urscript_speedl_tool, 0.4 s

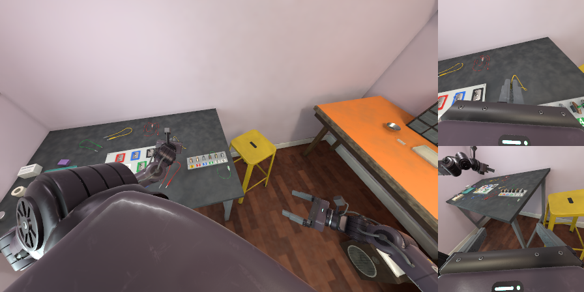R 296 618 193, -75 39 53, 64 22 74, 110. L -243 581 499, -16 52 84, 97 23 4, 4. Base. Camera 1535, 0 78 62, 100 0 0

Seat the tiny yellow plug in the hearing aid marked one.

speedl(in_tool([-0.001, 0.001, -0.001, 0.00, 0.00, 0.00]), a=5) # right
rq_move(0) # right
speedl(in_tool([-0.031, 0.121, -0.031, 0.14, 0.52, -0.43]), a=5) # left
rq_move(255) # left
set_base([0.000, 0.000, 0.000])
